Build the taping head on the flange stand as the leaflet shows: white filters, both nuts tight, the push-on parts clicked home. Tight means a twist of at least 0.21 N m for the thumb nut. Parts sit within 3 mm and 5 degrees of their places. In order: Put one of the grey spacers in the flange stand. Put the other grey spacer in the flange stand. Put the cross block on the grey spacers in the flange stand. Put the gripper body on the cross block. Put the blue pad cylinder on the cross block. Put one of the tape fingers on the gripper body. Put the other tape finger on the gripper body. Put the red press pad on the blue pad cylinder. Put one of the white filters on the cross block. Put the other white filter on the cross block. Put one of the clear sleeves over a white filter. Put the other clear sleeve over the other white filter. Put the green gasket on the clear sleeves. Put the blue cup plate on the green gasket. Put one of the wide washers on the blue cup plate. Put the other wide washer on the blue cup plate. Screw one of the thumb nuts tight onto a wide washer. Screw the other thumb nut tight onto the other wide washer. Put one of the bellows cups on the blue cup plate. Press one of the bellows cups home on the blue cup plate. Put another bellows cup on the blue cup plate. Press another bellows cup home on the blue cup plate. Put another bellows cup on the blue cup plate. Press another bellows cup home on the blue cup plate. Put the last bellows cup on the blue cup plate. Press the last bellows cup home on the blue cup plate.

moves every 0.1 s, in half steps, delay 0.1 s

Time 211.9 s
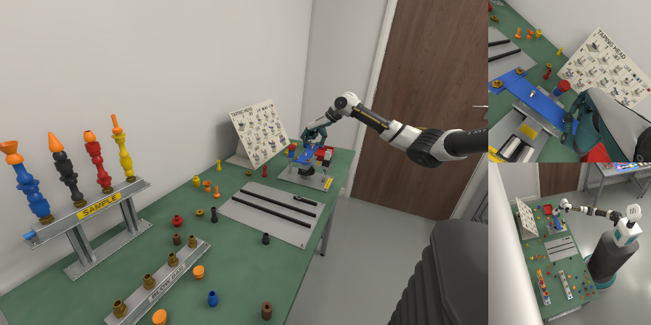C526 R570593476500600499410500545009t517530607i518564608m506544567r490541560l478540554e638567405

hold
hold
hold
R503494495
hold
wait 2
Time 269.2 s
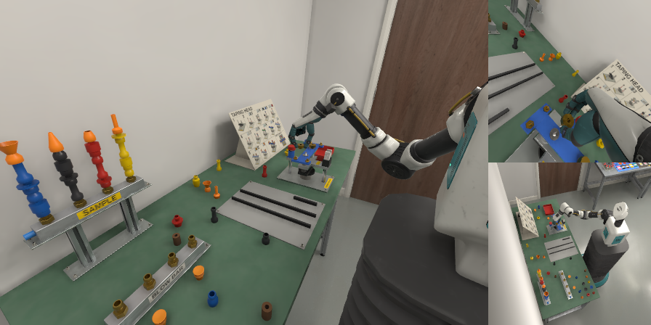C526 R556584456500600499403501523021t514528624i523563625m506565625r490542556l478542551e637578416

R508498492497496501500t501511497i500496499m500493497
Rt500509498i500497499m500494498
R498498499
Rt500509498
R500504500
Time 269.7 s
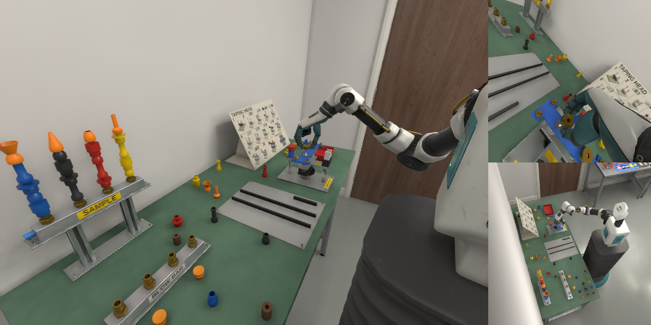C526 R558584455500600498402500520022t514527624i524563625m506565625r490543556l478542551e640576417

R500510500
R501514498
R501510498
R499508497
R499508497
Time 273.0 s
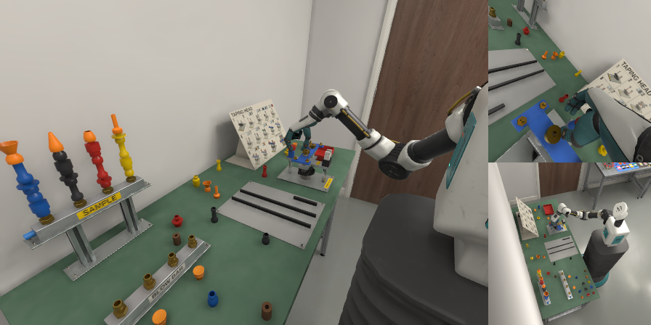C526 R552589461501600500402501520030t512527623i524572625m506572625r490540566l479539559e630581415

R509498456t505491501
R491496453t508493501
R473496461499500502500t511498501
R459496479t509504500
R456498497t506507500
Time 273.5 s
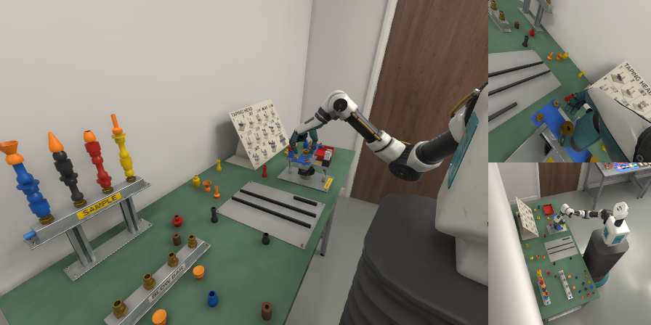C526 R553589453500600499402500520044t517513625i524572625m506572625r490540566l479539559e627585411

R465500516t501507500
R480498528t498505500
R497496533t496502500
R513496531t496500500
R528496522t496499500
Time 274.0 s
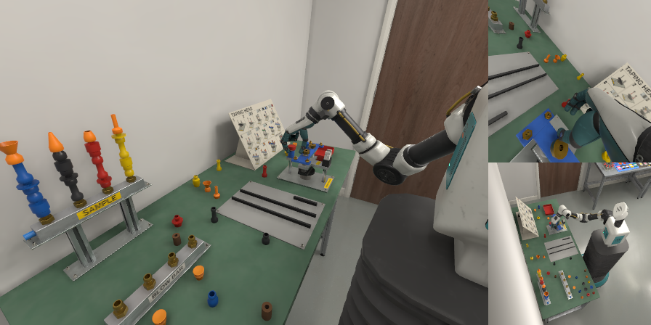C526 R547589459500600499402500520034t519524624i524572625m506572625r490540566l479539559e620584412

R536498508t496497500
R537498489t497495500
R534498475t499492500
R520498463t502491501
R504498454t505492501
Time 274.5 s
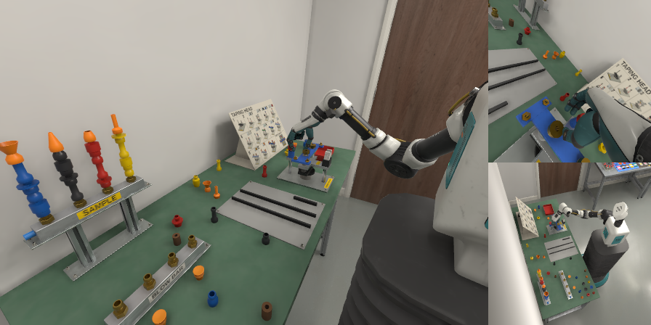C526 R555589460500600500402500520034t509523623i524572625m506572625r490540566l479539559e633581414

R482498456t508496501
R466496467t509501501
R458496487t508506500
R459498505t505509500
R471500523t501508500
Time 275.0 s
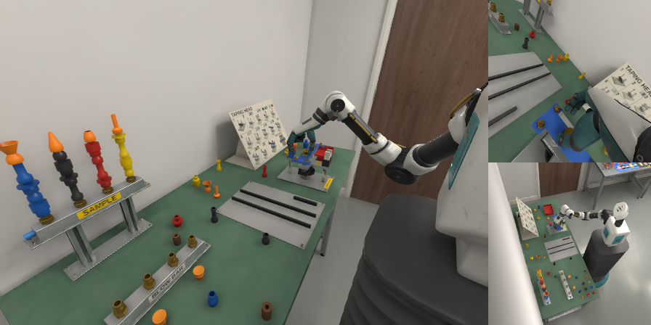C526 R549589453500600499402500520042t519516625i524572625m506572625r490540566l479539559e623586410

R485498531t498506500
R503496534t496502500
R519496527
R531496515t496498500
R539498501t497495500
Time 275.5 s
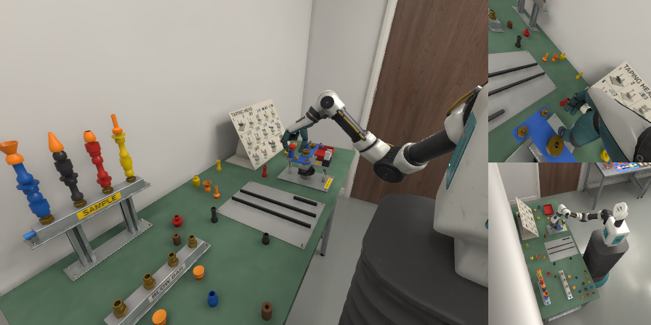C526 R548589461500600499402500520032t516525624i524572625m506572625r490540566l479539559e623583414

R535498484t498494500
R530498469t500491501
R513498458t503490501
R495498455t507492501
R475496461t510497501
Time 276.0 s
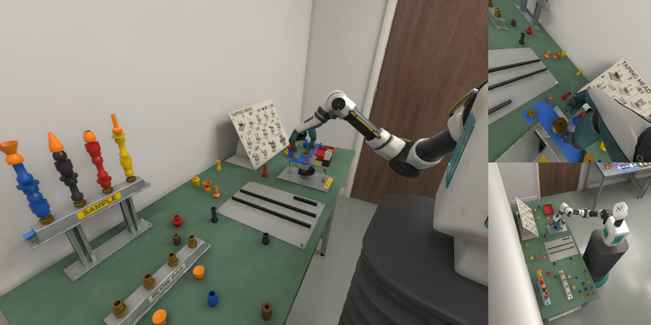C526 R555590457500600500402500520040t508517624i524572625m506572625r490540566l479539559e634582413

R461496473t509503501
R457496493t507507500
R461498510t503510500
R476498527t500507499
R493498534t497504500
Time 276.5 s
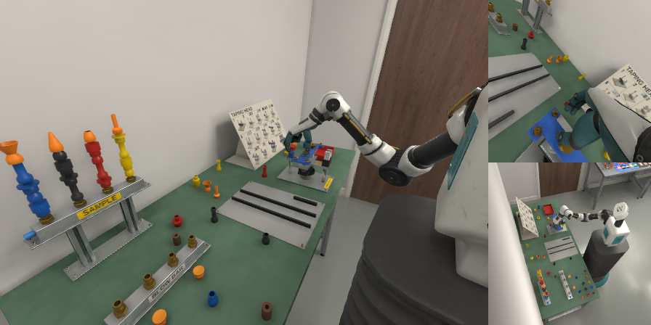C526 R547590455500600499402500520038t520519625i524572625m506572625r490540566l479539559e620586410

R510496532t496501500
R525496523t496499500
R535498510t495497500
R539498495t497496500
R535498478t498493501
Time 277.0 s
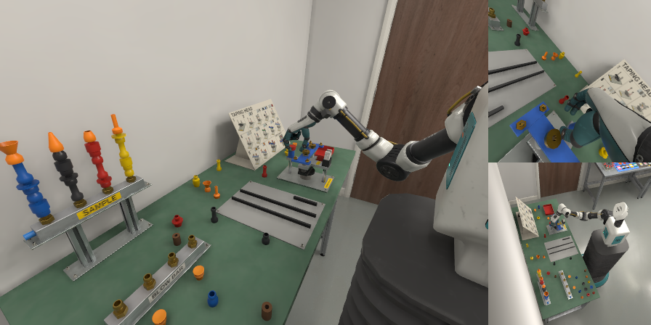C526 R551590462500600499402500520030t514527623i524572625m506572625r490540566l479539559e628582414

R526498463t501491501
R506498455t504491501
R487498453t507494501
R468498463t508499501
R457498478t507504501
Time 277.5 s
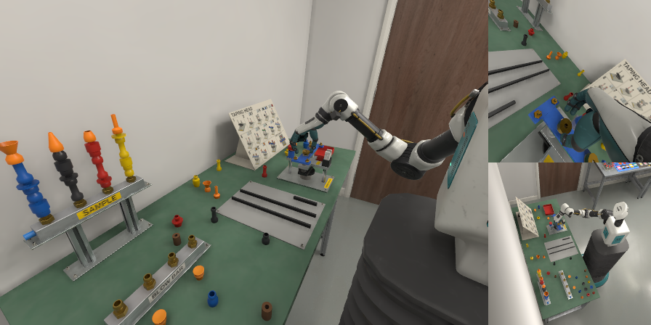C526 R554590454500600500402500520044t512513624i524572625m506572625r490540566l479539559e631584412

R454496501t504507500
R464498520t501508500
R482498534t499505499
R499498539t497503499
R519494534
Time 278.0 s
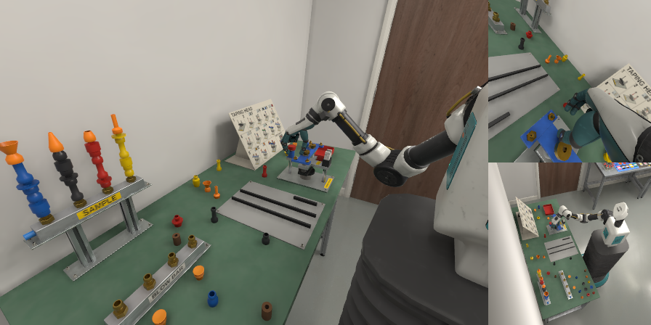C526 R546590458500600499402500520035t518522624i524572625m506572625r490540566l479539559e619585411

R532496522t498499500
R542496504
R540498486
R531498467t501495501
R518498458
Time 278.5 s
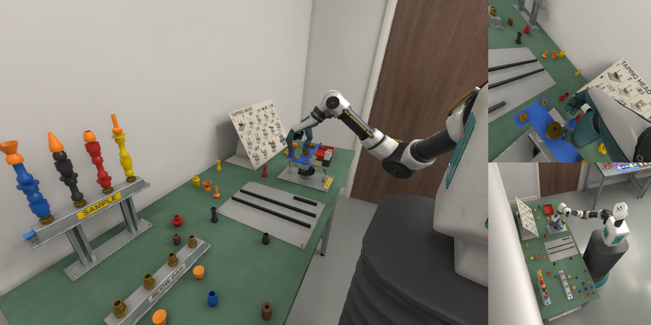C526 R554590461500600500402500520032t512525624i524572625m506572625r490540566l479539559e633581415

R506496464t505495501
Rt507499501
Rt507501500
Rt504503500
R498498499t502504500
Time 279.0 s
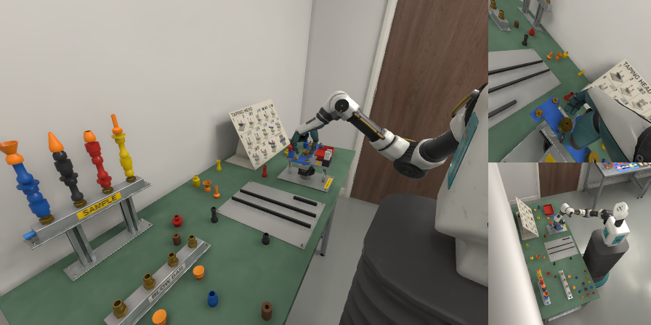C526 R556590456500600500402500520040t517517625i524572625m506572625r490540566l479539559e636581414

Rt501505500
R497498497
R486496486t499506499
R475496477
R463496480t499507499
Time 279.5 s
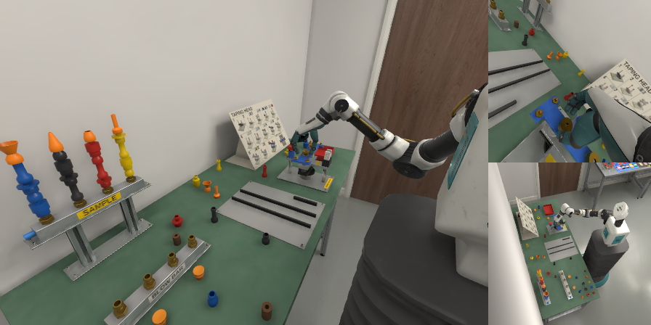C526 R555590455500600499402500520040t516517625i524572625m506572625r490540566l479539559e633583412

R456496491t499509498
R460496507t498510498
R469496522
R487498531t499501500
R503498534t500497501
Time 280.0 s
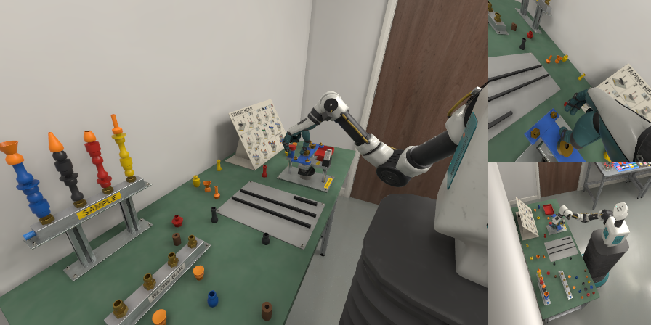C526 R546590456500600499402500520031t515526623i524572625m506572625r490540566l479539559e619586411

R519496527t500496501
R530494517
R536496502t500497500
R538498487t500494501
R529500471t501491501
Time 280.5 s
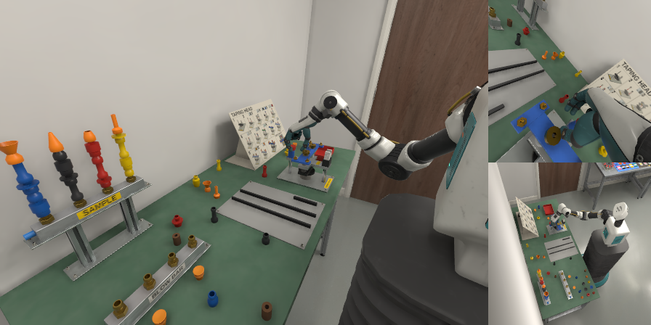C526 R552590462500600500402500520029t513528623i524572625m506572625r490540566l479539559e629581415

R517498459t503490502
R498498454t506491502
R479496457t509497501
R465498470t508502500
R457498489t506506500
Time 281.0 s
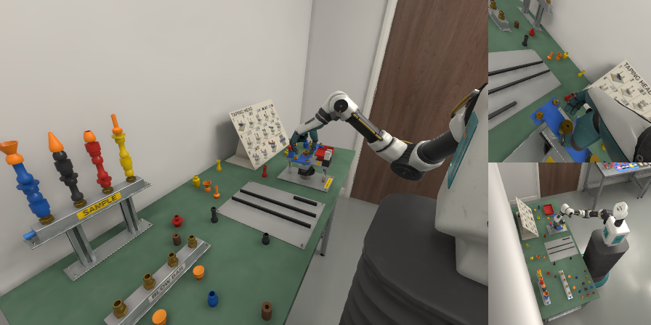C526 R553590454500600500402500520043t516514625i524572625m506572625r490540566l479539559e630585411

R459498509t502506500
R469498522t498504500
R486496533t497503499
R503496536t497501499
R521496533
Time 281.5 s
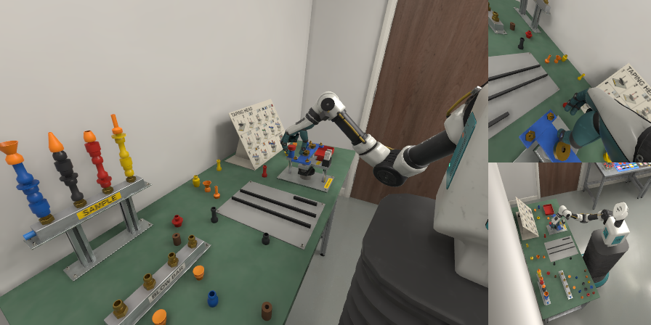C526 R546590458500600499402500520036t517521624i524572625m506572625r490540566l479539559e619585411

R533496520
R540498503t499498500
R540498486t499497501
R531498467
R517496455t502495501
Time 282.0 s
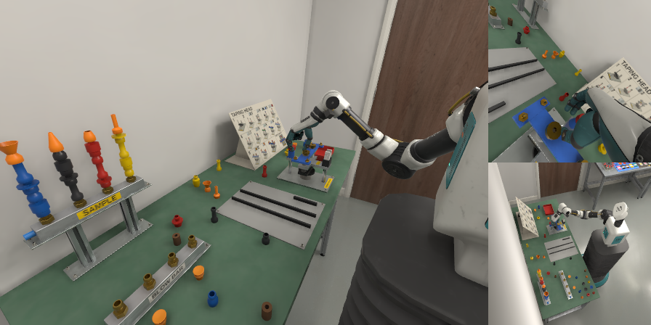C526 R554590461500600500402500520033t512524624i524572625m506572625r490540566l479539559e633581415

R497496451t504496501
R477496456t507499501
R460498471t507502501
R453498487t506506500
R458498508t502506499
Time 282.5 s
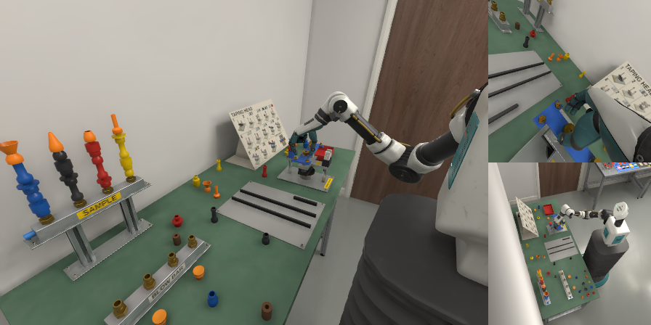C526 R551590453500600499402500520041t517517625i524572625m506572625r490540566l479539559e626586410

R468498524t500504499
R485498535t498501499
R504496536t497500500
R522494531
R533496520
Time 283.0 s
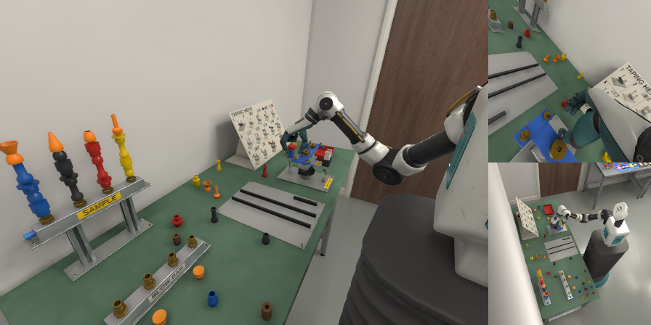C526 R547590460500600499402501520036t516522624i524572625m506572625r490540566l479539559e620584413

R540498503
R540498486t500497500
R531498467
R517498455t502495501
R495496450t505495501
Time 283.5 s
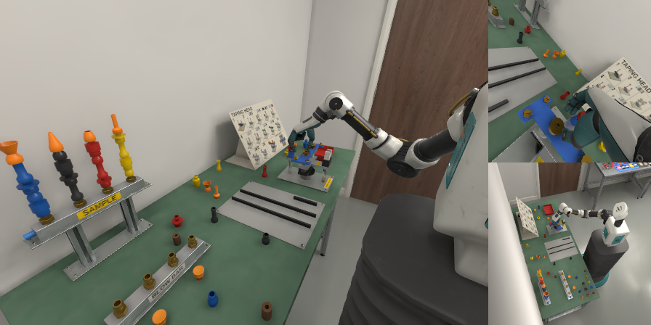C526 R555590459500600500402500520035t510522624i524572625m506572625r490540566l479539559e635581414

R477494456
R460496471t507503500
R455496488t505506500
R459498509t502505499
R468498524t499503499
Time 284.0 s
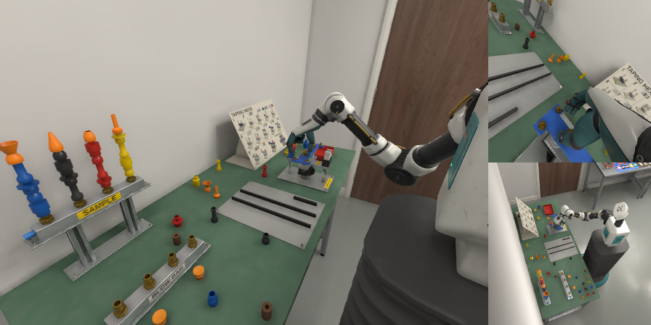C526 R549590453500600499402500520038t518519625i524572625m506572625r490540566l479539559e623587409

R485498535t497501500
R502496538
R521496533
R533496520
R542498502
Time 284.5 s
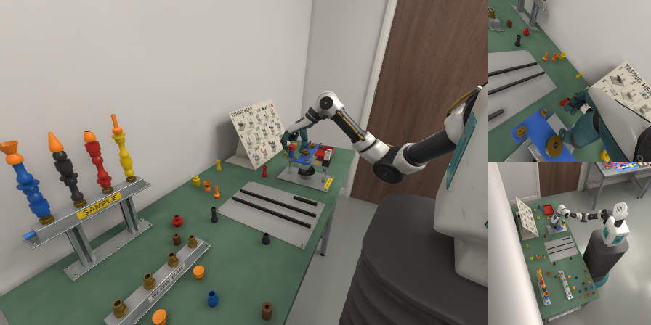C526 R548590461500600499402500520034t515523624i524572625m506572625r490540566l479539559e623583413

R541496485t500498500
R531496467t501496500
R516496457t503495500
R494496452t505496501
R477496456t507499501
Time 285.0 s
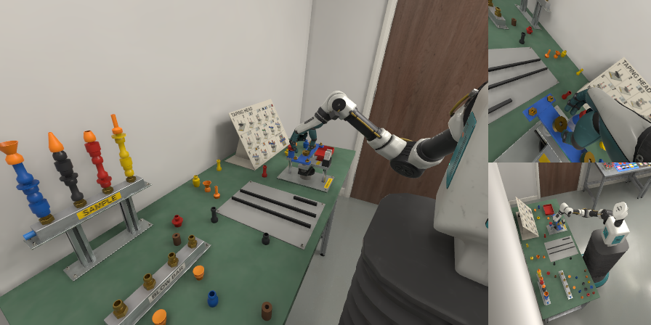C526 R556590457500600500402500520038t510519624i524572625m506572625r490540566l479539559e635582413

R461496469t508502500
R455496488t505506500
R458498508t502506499
R468500524t498503500
R485498535t497501500
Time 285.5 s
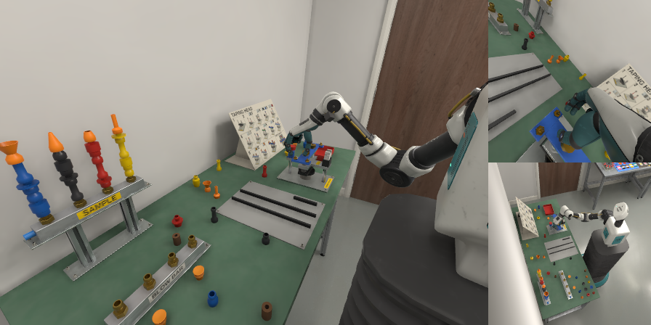C526 R547590454500600499402500520036t518521624i524572625m506572625r490540566l479539559e620587410

R504496538
R522494531
R533496520
R540496503
R540498486
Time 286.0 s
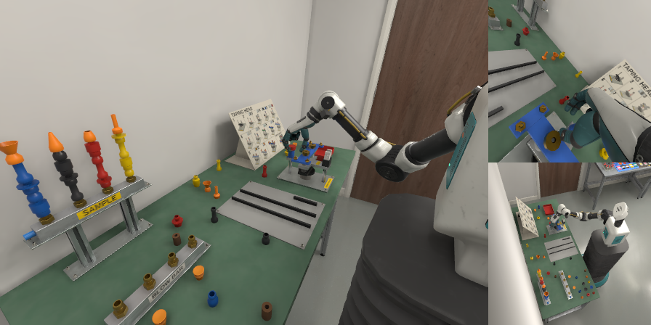C526 R550590462500600499402500520032t515525624i524572625m506572625r490540566l479539559e626582414

R531498467t500496500
R519498458t502493501
R508498464t506491501
R501496477t511493502
Rt508498500
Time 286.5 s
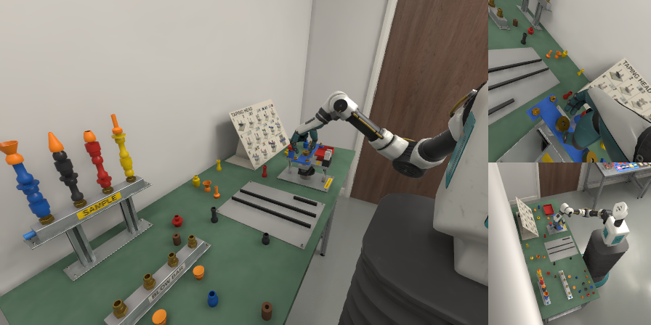C526 R556590457500600500402500520040t512518624i524572625m506572625r490540566l479539559e637581414

Rt505501500
Rt499503500
Rt497504500
Rt496505500
hold
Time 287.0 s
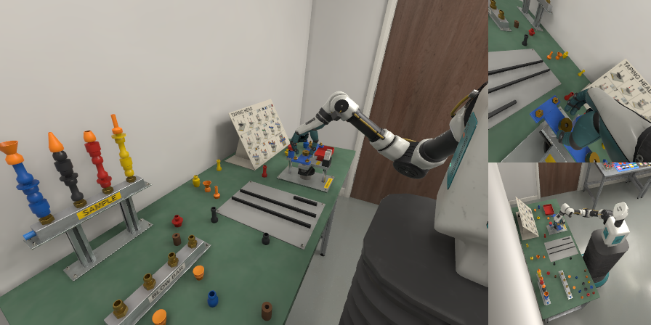C526 R556590456500600499402500520039t517518625i524572625m506572625r490540566l479539559e636581414

R498498499t496505499
R497498501t496505499
Rt496506499
hold
Rt496507499
R503496499500496500500
R510496498500488500500t496507499
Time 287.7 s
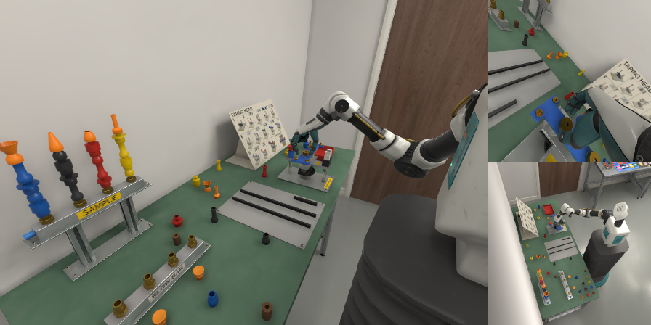C526 R556590456500600499402500520037t516520625i524572625m506572625r490540566l479539559e637581414

R512498496500470500500t496507498
R508498497500446500500
R502496496500430500500t499503499
R497494497500424500500t501500500
R497496497500422500500t502496501
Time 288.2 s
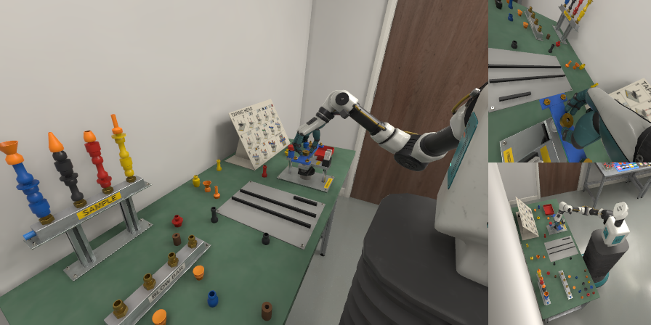C526 R558590456501600499403501475031t512526623i524572625m506572625r490540566l479539559e635576419

R499496497500422500500t503496501
R499496497500438500500t502496501
R499496497500466500500
Rt500499500
hold
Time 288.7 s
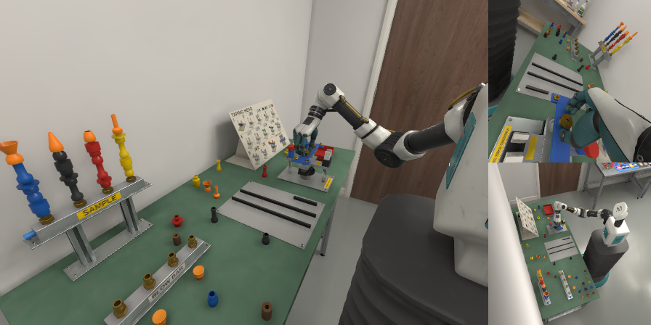C526 R558590456501600500422500437036t515521624i524572625m506572625r490540566l479539559e623575421

hold
hold
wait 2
R500496496
hold
hold
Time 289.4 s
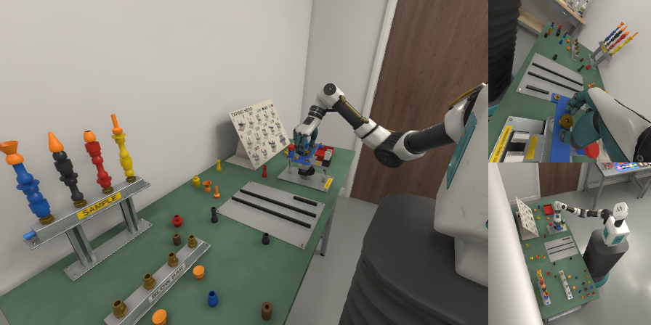C526 R558590456501600500422500438036t515521624i524572625m506572625r490540566l479539559e623575421

hold
Rt500511500i500489500m500488500
hold
Rt500505500i500495500m500496500
Rt501505498i499503499m500502498r500500499
Rt501515495i499499498m500498496r500500497l500500498
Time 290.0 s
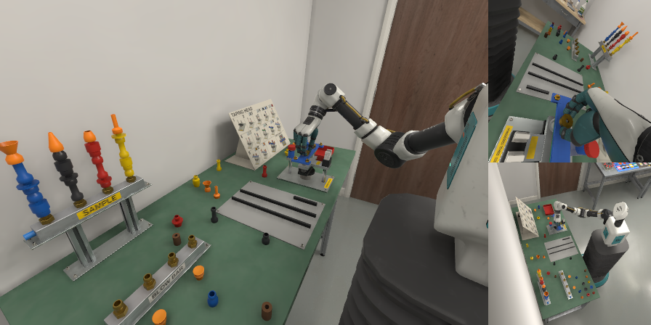C526 R558590456501600500422501438025t515525625i524564625m506565626r490540566l479539559e623575421

Rt502524492i499493497m500492496l501500497
R498496495500510500500r500500497
R496496494500528500500t502523492i499491497m499490497r500500497l501501497
R498496495500544500500t502524492i499491498
R498496495501550503500r500500497l500500498
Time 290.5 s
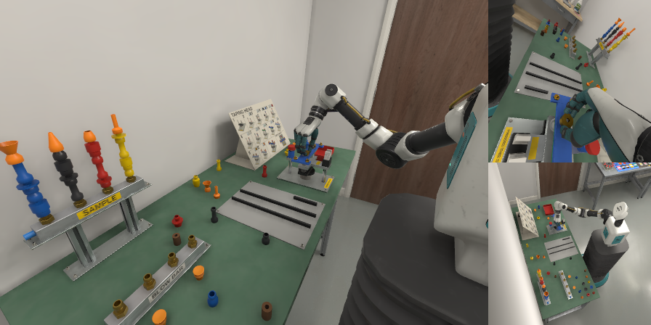C526 R558590456501600499415501448021t514528624i524563624m506564624r490540561l479539555e628575420

R497496497501550503500r500501497l500500498
R497496497500550500500t506524492l500500498
R497496497500552500500
R496496498500552500500m500489496r500501498l500501498
R497496497500550500500
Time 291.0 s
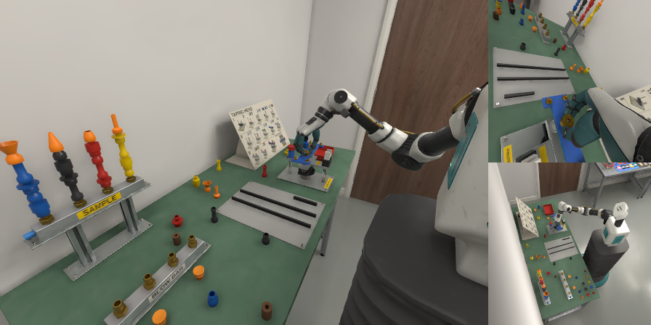C526 R558590455501600499401501488021t512528624i524562624m506565624r490541558l479540553e639576417

R497496497500550500500
R499496497502550501500t508524492r499501499l500501499
R498496499502552501500
R498496499500552500500
R499496497500550500500
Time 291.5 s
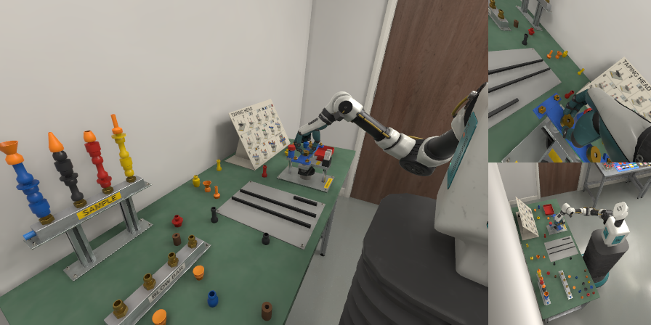C526 R558590455500600499405500530020t512528624i524562624m506565625r490542556l478541551e640581412

R499496497501550498500t509524492i498493498m499488495r500501500
R499496497501550498500
R498496499501544498500
R499496497501532498500
R501496498501522498500
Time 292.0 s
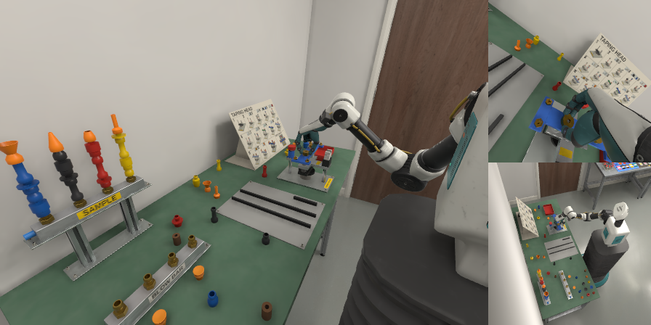C526 R558590455500600499424500565020t513529624i523562624m506566625r490543556l478541551e628591404

R501496498500518500500t510523492m499486494
R501498498500518500500
R501496498500518500500
R501496498500498500500
hold
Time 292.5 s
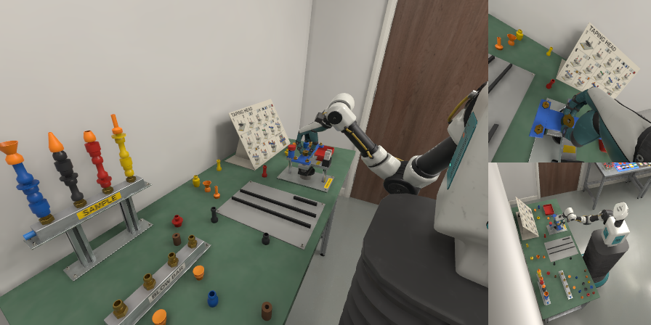C526 R558590455499600499434500575020t514529624i523562624m506566625r490543556l478541551e624593402

hold
hold
hold
R500498500503514499500
R502498501503526497500
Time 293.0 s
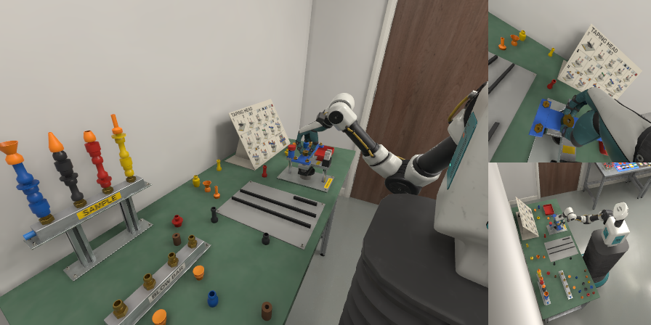C526 R558590455499600499432500573020t516529624i524562625m506566625r490543556l478541551e624593402

R500498500501522498500
R500498500501512498500t506522492i498492497
hold
hold
hold
